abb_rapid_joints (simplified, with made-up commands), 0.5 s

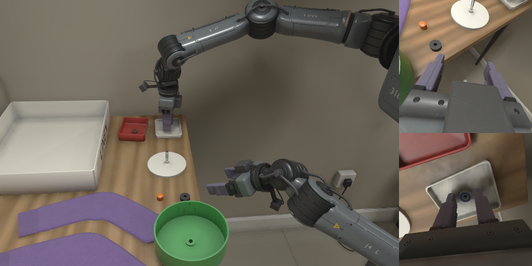R joints 94 33 -126 48 -65 25 -55, 618 -428 25, 0 0 -100, -27 -96 0, 34. L joints 17 11 -36 106 -36 -49 36, 509 -83 56, 55 -62 -57, -75 -67 0, 75. Torso joints 305. Base. Camera 716 547 649, -18 -81 -56, -98 18 5
T_ROB_R: MoveAbsJ [93.7,32.8,-126.4,47.7,-65.3,24.8,-55.0], v10, fine, tool0;
T_ROB_R: g_MoveTo 34.2;
T_ROB_L: MoveAbsJ [17.2,10.8,-36.2,105.8,-35.7,-48.7,36.3], v10, fine, tool0;
T_ROB_L: g_MoveTo 74.7;
Set_torso [305.2];
Set_base [0.0,0.0,0.0];

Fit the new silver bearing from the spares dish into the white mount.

T_ROB_R: MoveAbsJ [92.7,32.6,-126.3,47.1,-64.4,24.7,-55.0], v20, fine, tool0;
T_ROB_R: g_MoveTo 0.2;
T_ROB_L: g_MoveTo 74.1;
Set_base [0.0,-0.1,0.0];
